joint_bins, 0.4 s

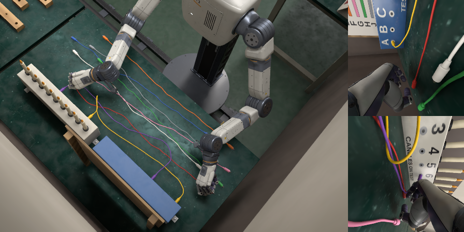R joints 30 15 -30 84 -30 -86 11, 626 -304 14, -5 -74 -67, 100 -9 2, 9, tips 18 30 107, 18 64 108, 7 44 74, -10 40 66, -21 39 59. L joints 14 33 -6 96 -12 -68 -6, 579 503 28, 3 75 -66, -100 3 -2, 9, tips 18 -30 106, 18 -64 108, 7 -43 74, -10 -41 66, -21 -40 60. Torso joints 635. Base. Camera 933 434 1490, -31 -18 -93, -68 73 9

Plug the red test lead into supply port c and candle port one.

142 116 129 96 119 128 142 22 128 128 128 128 128 128 128 128 128 128 128 128 128 128 128 125 125 127 120 123 137 133 4 128 124 127 128 133 126 128 128 126 128 128 125 128 128 126 128 128 128 128
